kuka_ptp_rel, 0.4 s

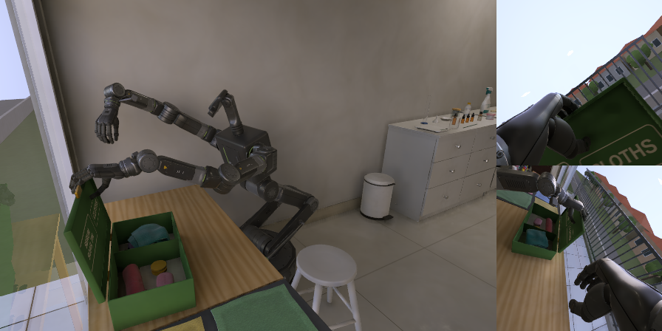R joints 143 13 -108 28 -46 83 152, 694 -133 1074, 0 0 -100, 68 74 0, 28, tips 15 26 124, 21 68 126, 4 68 125, -13 69 122, -28 71 109. L joints 108 22 -50 44 56 -38 3, 882 227 1007, 64 -13 -76, -74 15 -65, 42, tips 15 -20 124, 21 -76 125, 4 -78 125, -13 -78 122, -28 -82 109. Torso joints 98. Base. Camera 978 1249 1419, -56 -75 -35, -80 60 -1

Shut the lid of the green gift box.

R: GRIP(27.9)
L: PTP_REL {A1 2.83, A2 0.43, A3 -0.35, A4 0.28, A5 1.24, A6 -7.82, A7 0.07}
L: GRIP(36.9)
L: SET_thumb({thumb_x -0.7, thumb_y 5.8, thumb_z 1.2})
L: SET_index({index_x 0.0, index_y -0.7, index_z 0.1})
L: SET_middle({middle_x 0.0, middle_y 2.0, middle_z 0.0})
L: SET_ring({ring_x 0.0, ring_y 3.0, ring_z 0.0})
L: SET_little({little_x 0.0, little_y 4.2, little_z -0.1})
